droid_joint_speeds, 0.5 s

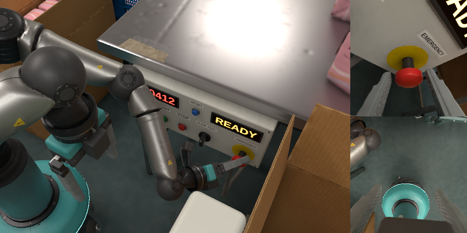R joints 121 13 -96 78 119 -98 66, 400 15 932, 0 0 -100, 0 -100 0, 80. L joints 70 23 -109 59 18 -88 4, 578 330 636, 48 81 -33, 58 -1 82, 52. Torso joints 20. Camera 643 -141 1415, -30 53 -79, 87 48 0

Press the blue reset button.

[0.00, 0.00, 0.00, 0.00, 0.00, 0.00, 0.00, 0.00, 0.14, 0.12, 0.06, 0.61, 0.22, -0.54, -0.26, 0.85, 0.000]
